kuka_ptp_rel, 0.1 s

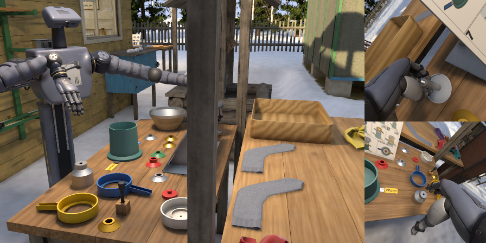R joints 81 51 -66 131 60 -97 72, 467 -168 268, 0 0 -100, 100 0 0, 96, tips 15 -12 123, 21 106 124, 4 106 125, -13 107 122, -28 104 102. L joints 53 61 -49 57 74 -50 -5, 627 573 90, 0 1 -100, -100 -10 0, 15, tips 15 -29 125, 24 -59 126, 6 -58 125, -9 -40 59, -21 -40 53. Torso joints 640. Base. Camera 1705 -782 614, -67 68 -29, 72 70 -1

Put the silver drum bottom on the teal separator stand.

R: PTP_REL {A1 0.03, A2 -0.07, A3 -0.01, A4 -0.11, A5 0.01, A6 -0.02, A7 -0.04}
L: PTP_REL {A1 2.69, A2 1.01, A3 -0.94, A4 1.21, A5 0.20, A6 -2.37, A7 0.79}
L: GRIP(0.2)
L: SET_thumb({thumb_x 0.0, thumb_y -0.9, thumb_z -1.1})
L: SET_ring({ring_x -1.0, ring_y -1.0, ring_z -0.5})
